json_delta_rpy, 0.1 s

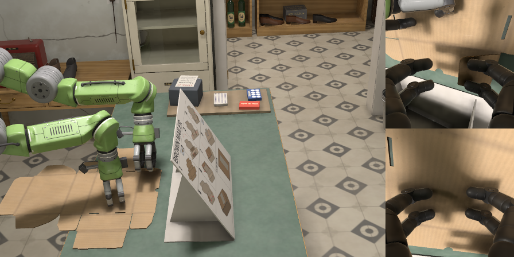R 561 -14 1, 1 1 -100, -24 97 1, 46, tips 18 -31 131, 18 31 130, -18 31 131, -18 -31 130. L 655 56 47, 0 -38 -93, 0 93 -38, 46, tips 18 31 131, 18 -31 130, -18 -31 130, -18 31 131. Base. Camera 897 -1301 949, -5 87 -49, 100 3 -6

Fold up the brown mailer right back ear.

{"right": {"grip": 0.42}, "left": {"position": {"x": 0.7, "y": 12.6, "z": 5.1}}}
